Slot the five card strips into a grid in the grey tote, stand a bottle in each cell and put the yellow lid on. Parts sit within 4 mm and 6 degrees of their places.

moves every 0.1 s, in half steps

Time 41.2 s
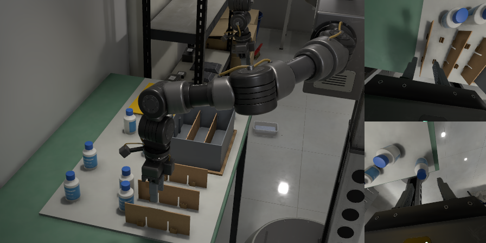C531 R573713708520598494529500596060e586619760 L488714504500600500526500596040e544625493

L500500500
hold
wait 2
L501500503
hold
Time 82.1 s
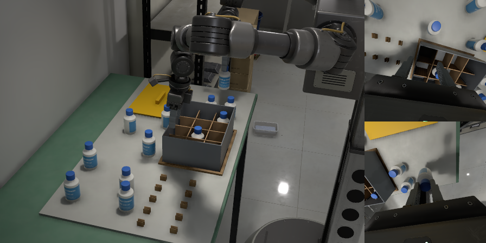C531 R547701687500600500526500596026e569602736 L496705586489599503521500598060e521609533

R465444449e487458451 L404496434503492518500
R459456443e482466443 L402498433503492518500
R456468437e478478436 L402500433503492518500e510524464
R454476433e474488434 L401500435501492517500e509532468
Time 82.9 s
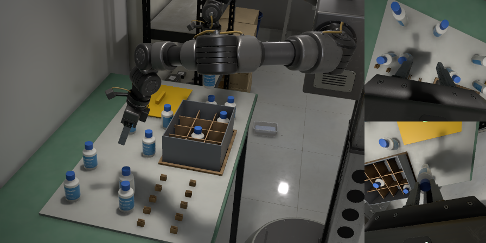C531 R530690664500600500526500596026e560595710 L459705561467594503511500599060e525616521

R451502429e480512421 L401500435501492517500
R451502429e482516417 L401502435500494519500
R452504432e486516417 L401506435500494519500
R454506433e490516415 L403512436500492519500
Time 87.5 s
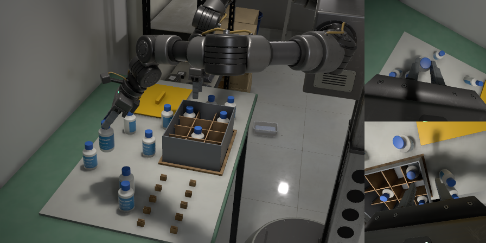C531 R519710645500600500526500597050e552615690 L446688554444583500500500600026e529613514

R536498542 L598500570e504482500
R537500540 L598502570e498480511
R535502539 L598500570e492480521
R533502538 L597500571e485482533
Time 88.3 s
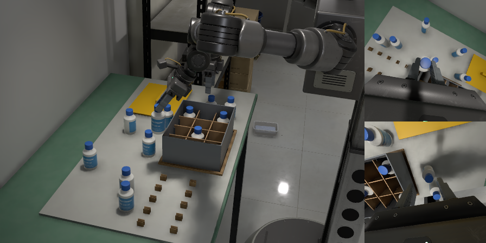C531 R531712660500600500526500597060e554614709 L485688580444583500500500600026e525604526

R515512518 L583514560e477456605
R510512511 L564516545
R506510506 L542518527
L521512512
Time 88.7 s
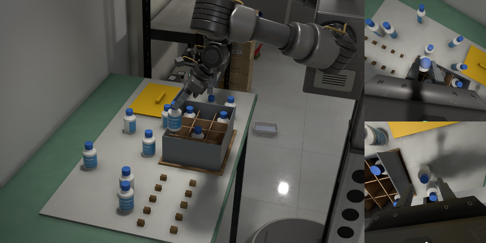C531 R534714663500600500526500597060e555615711 L498691590444583500500500600026e522599542

hold
hold
L500500500
hold
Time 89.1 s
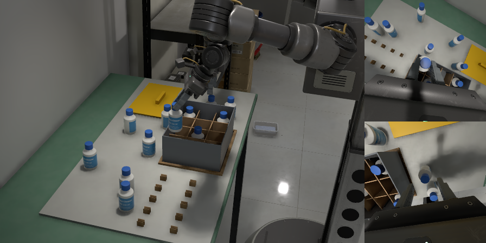C531 R534714662500600500526500597060e555615711 L499692590444583500500500600026e521599544

hold
hold
hold
L502500501
hold
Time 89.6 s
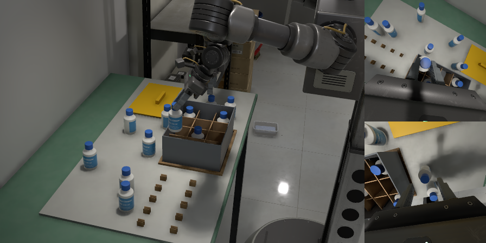C531 R534714662500600500526500597060e555615711 L498692590444583500500500600026e521599544

hold
L500498500
hold
R500502500500500500488 L500506500
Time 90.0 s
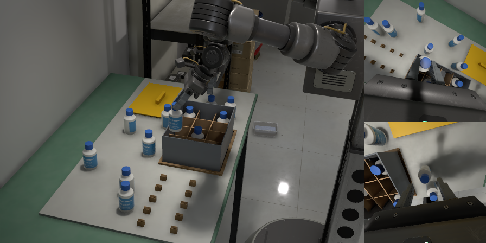C531 R534714662500600500526500597060e555615711 L499692590444583500500500600026e521599544

R500508500 L500518500
R500514500 L500540500
R500522500 L500562500500498500500
R498526499 L501584498
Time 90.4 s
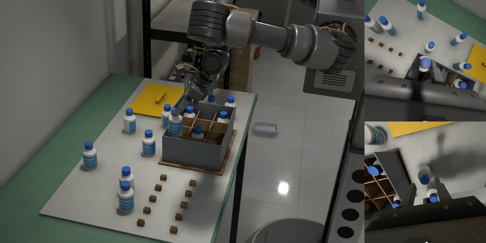C531 R534716662500600500526500597048e554617711 L498697590444583500500500600026e519605545

R501528498 L500596500e480580514
R501526498 L500592500e485576510
R501524498 L503572499e490560508
R500518500 L503550499e496544500
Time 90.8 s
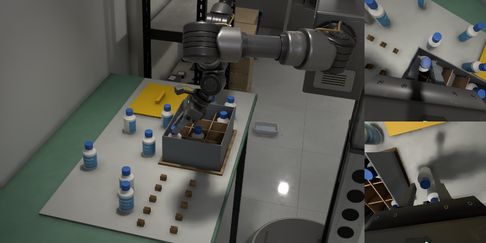C531 R533722662500600500526500597048e554621710 L498717590444583499499500600026e516620548

R502510501 L502530501e498528499
R502504501 L502518501e498518499
R502506501 L502512501e503508499
R500504500500500500469 L500506500500500500510
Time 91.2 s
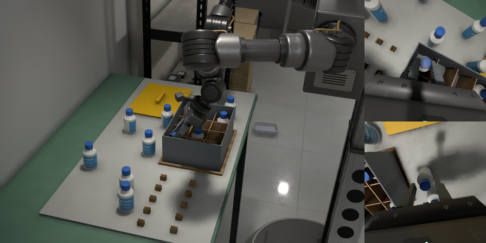C531 R534724662500600500526500597048e554622710 L498722590444583500499500600026e515624548

R500504500 L500504500500500500507
R500502500
hold
hold
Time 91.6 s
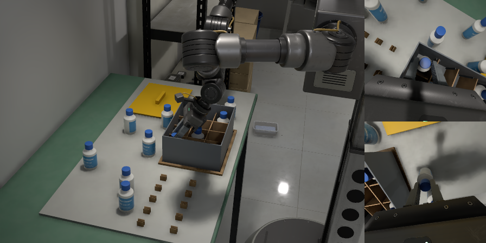C531 R533724662500600500526500597026e554623710 L498722590444583500499500600033e515625548

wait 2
R500492500 L500486500
R500482500 L498468499
R500468500 L483446497500502500500
R503458499 L465438493500502500527
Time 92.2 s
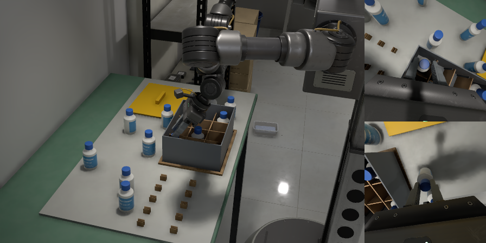C531 R533722662500600500526500597026e554620710 L498719590444583500500500600033e516620546

R502440497 L434448486501506498500
R500428493e511444502 L409468481500508496500e520482426
R497420489e511436497 L393484476500510493500e520494438
R494416483e511438493 L389490476500512496500e515502455
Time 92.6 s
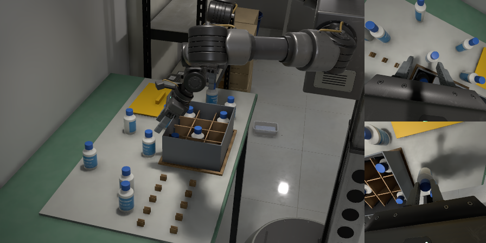C531 R533708661500600500526500597026e555611711 L481710587447585502504500600060e520616534

R494414475e510442483 L386494477500514496500
R493422465e509446473 L389498476500514496500
R489438447498498499500 L390500477500514496500
R488454430 L389502476500512496500
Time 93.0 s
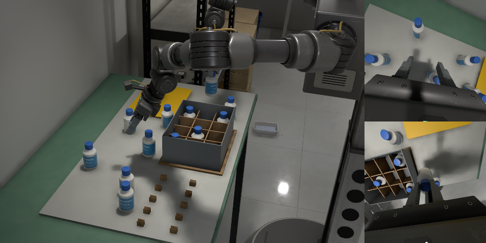C531 R532693654500600500526500597026e557600705 L459709582450586507514500599060e520618531

R485476419500500500500 L386504477499512495500e485534533
R483494418 L388508478499512495500
R484506425 L397512478499512495500
R487512439 L408514483499512497500
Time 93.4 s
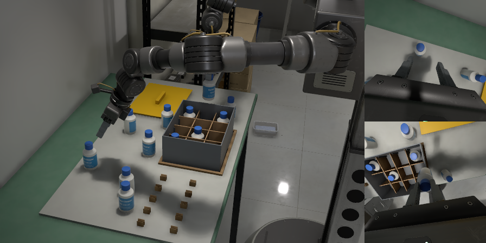C531 R529690639501600500526500597026e555600690 L437710578455589510522500598060e517624540

R493516461 L433514488498508499500
R496516479 L457516493498506499500
R500510493 L480510498
hold
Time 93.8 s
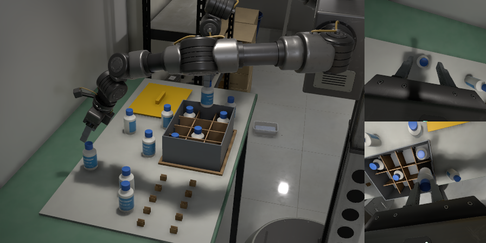C531 R527693633500600500526500597026e554603684 L427713576457589512527500596060e515631551

hold
hold
hold
hold
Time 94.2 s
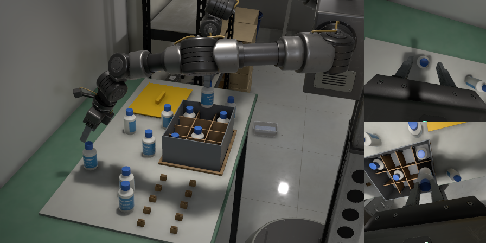C531 R527693633500600500526500597026e554603684 L427713576457589512526500596060e515631551

hold
hold
hold
R500512500 L500506500500500500489
R499528502 L500512500
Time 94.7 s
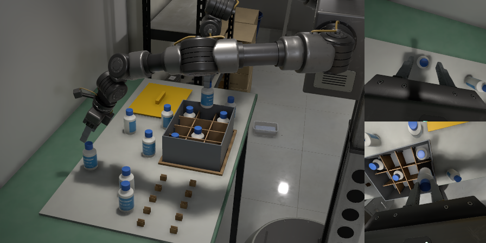C531 R527694633500600500526500597026e554603684 L427713576456589512526500596057e515631551

R499554502 L500520500500498500500
R500574500 L498524499
R502590501 L500528500
R502594501 L500528500
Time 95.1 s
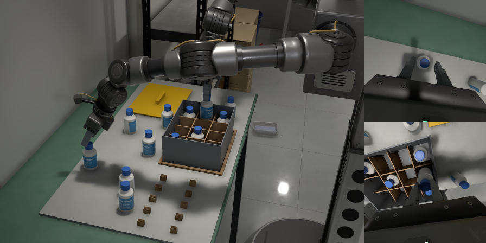C531 R527710633500600500526500597026e552613683 L427719576457589512526500597049e515634553

R502582501e493554489 L500524500
R500562500 L502522501
R500540500 L502514501
R500524500 L500506500
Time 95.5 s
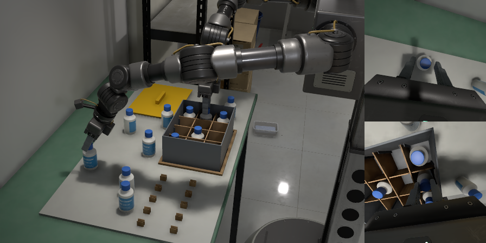C531 R527721633500600500526500597026e551622682 L427722576457589512526500597049e515638554

R502512501 L500502500
R502506501500500500510 L503506499500500500468
R502504501500500500507
L500504500
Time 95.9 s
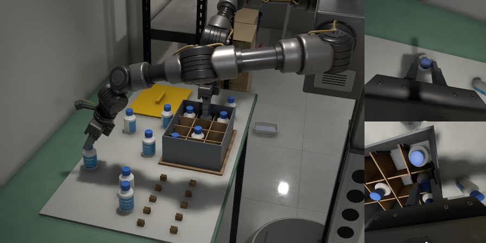C531 R527723633500600500526500597027e551623681 L427723576456589512526500597030e515638554

R500504500
hold
hold
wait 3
R500494500 L500490500
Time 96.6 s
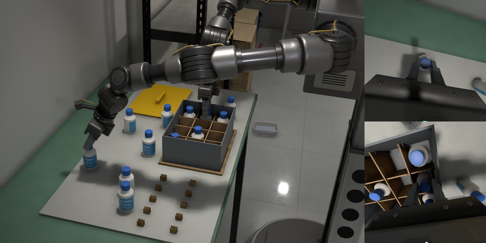C531 R527724633500600500526500597033e551624681 L427723576456589512526500597026e515639555

R500486500 L502474501
R500476500 L502448501
R502468501 L508426502
R503456502 L519406507
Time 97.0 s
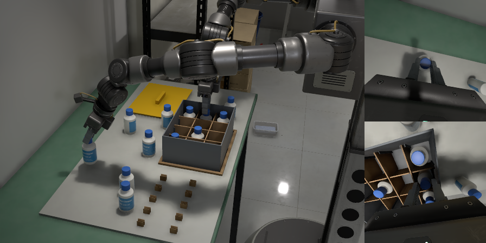C531 R527720633500600500526500597033e551621682 L427715576456589512525500597026e515632551

R507448504 L534398513
R515446514 L552402522
R524450526500500500527 L569414529
R533460538 L585434534e523434449
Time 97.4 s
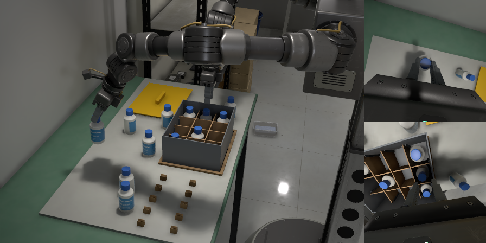C531 R530710636500600500526500597033e552614687 L437696579456589512525500597026e518617540

R539472544 L595450540
R543482549 L605468543
R545490550e508482549 L606482544
R546496548 L609494543
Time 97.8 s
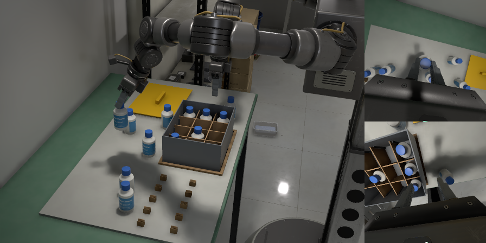C531 R537705643500600500526501597060e553609698 L453689586456589512525500597026e522608532

R545502550 L609500543
R546506548 L608502545500500500500
R545512550 L608502545
R541518545 L610502546e496478530
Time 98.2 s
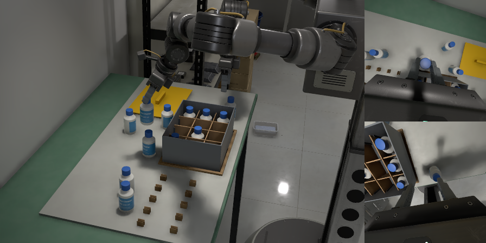C531 R547706654500600500526501597060e555609708 L477689596455589512525500597026e522606532

R535524539 L608506545e493476543
R526528527 L603510542
R516530516 L592512538
R508524507 L567516528
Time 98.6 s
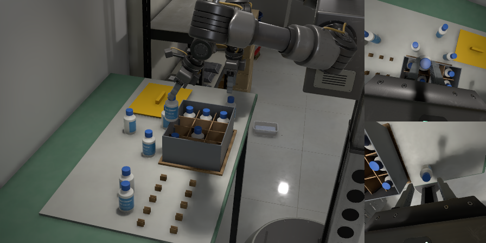C531 R552712660500600500526500597060e556613713 L497690604455589512525500597026e521602542

R502518504 L544518516
L521514508
hold
hold
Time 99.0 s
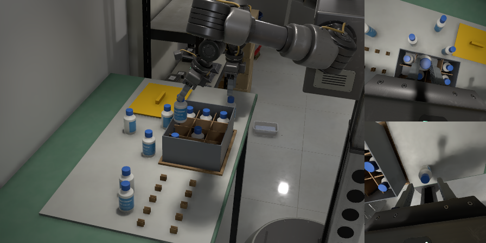C531 R552714660500600500526500597060e555615714 L503693606456589512525500597026e520602546

hold
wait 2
R500504500502500501488 L500512500500502500500
R500510500 L500528500
R501520498 L501552498
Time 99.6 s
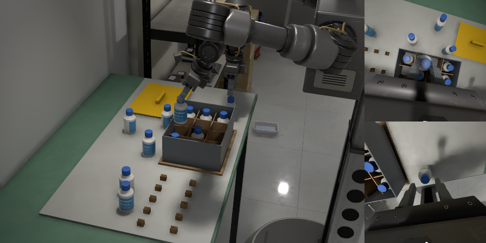C531 R553714661500600500526500597049e555615713 L503694606456589512526500597026e519605546

R500524500 L500572500
R500528500 L500590500e484568511
R500526500 L500594500e487570511
R500526500 L501580498
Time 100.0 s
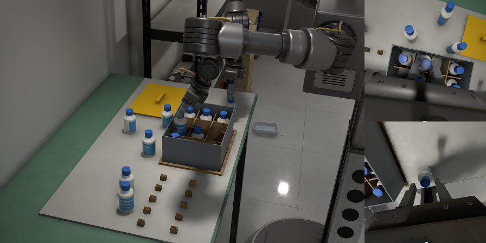C531 R552720660500600500526500597048e554620712 L503711606456589512526500597026e516617549

R502522501 L503560499
R503514499 L503538499
R503508499 L503526499
R500504500500500500500 L500514500
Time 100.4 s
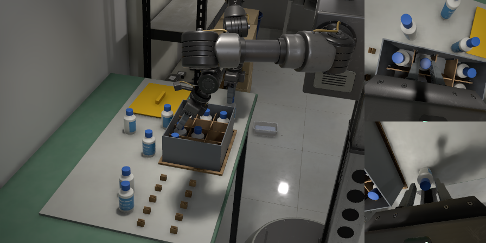C531 R553723660500600500526500597048e554622712 L503721606456589512526500596026e515625549

R500504500500500500469 L500508500500500500510
R500504500 L500504500500500500507
R500504500 L500502500
hold
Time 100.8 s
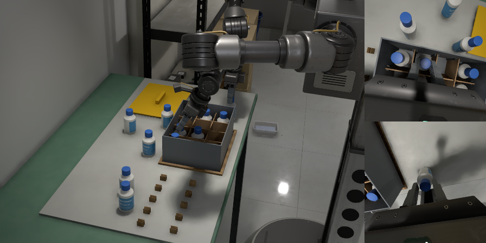C531 R553724660500600500526500597028e554623712 L503722606456589512526500596026e515626549

hold
hold
hold
hold
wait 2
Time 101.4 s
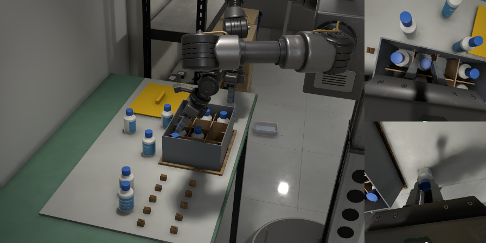C531 R553724660500600500526500597026e554623712 L503722606456589512526500596033e515626549

R500490500 L500484500
R500478500 L497464501
R500460500500502500500 L477444500499502497500
R502446501500504500500e507450504 L453438498499506495527
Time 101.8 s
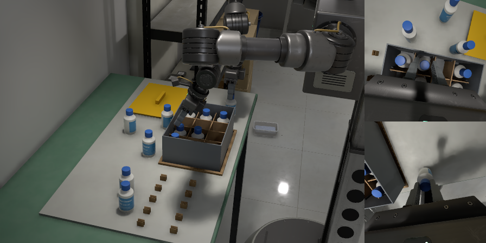C531 R552720660500600500526500596026e554620712 L501716606457589512527500596033e516622548

R499428497500510500500 L420450494497512489500
R497412494500516500500 L397472493496516486500e508480470
R493404489501520498500 L382490491495518485500e502494492
R490404485499522497500 L381496493495520485500e497496517
